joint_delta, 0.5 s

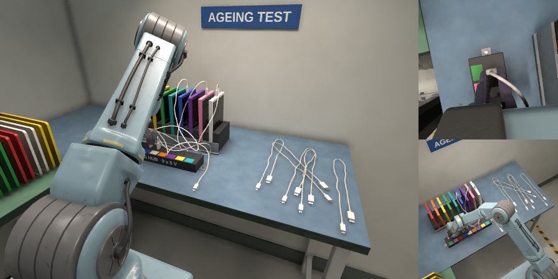R joints -7 53 31 92 12 29 -91, 568 361 862, 0 58 -81, 100 1 0, 14. Torso joints 496. Camera -77 -248 1271, 82 34 -45, 38 -92 0

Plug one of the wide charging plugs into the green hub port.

R495514495496498493501486
